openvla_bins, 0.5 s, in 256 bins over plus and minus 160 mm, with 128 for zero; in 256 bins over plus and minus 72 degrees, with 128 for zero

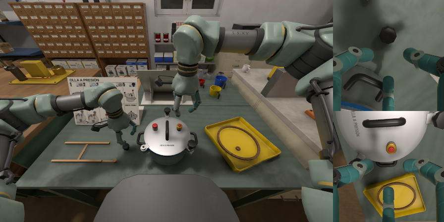R 63 -8 443, 0 74 67, 55 -56 62, 47, tips 0 -32 147, 27 16 146, -27 16 147. L -201 122 544, 0 73 68, -88 -32 34, 47, tips 0 32 147, 27 -16 146, -27 -16 146. Base. Head 0 42. Camera 566, 0 -74 -68

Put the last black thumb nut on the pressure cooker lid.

126 153 155 129 64 69 85 128 128 128 128 128 128 128 128 128 121 146 138 128 105 107 85 128 128 128 128 128 128 128 128 128 128 128 128 128 128
